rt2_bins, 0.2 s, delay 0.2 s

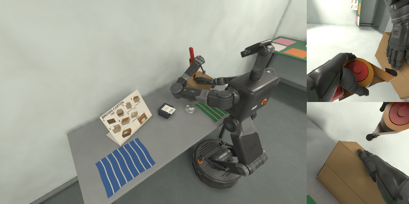R 463 -59 937, 41 15 -90, 86 27 44, 30, tips 56 104 75, 27 144 96, 4 154 102, -18 145 97, -40 123 85. L 527 -27 1171, 75 -8 -66, 0 99 -12, 96, tips 16 9 123, 22 -111 120, 5 -109 125, -12 -107 122, -28 -106 101. Base. Camera -389 914 1876, 67 -33 -67, -50 -86 -8

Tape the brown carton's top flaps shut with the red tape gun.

0 128 128 128 128 128 128 215 127 128 128 128 128 128 128 128 128 128 128 128 128 128 128 129 97 126 138 128 128 17 128 128 128 128 128 128 128 128 128 128 128 128 128 128 128 128 128 128
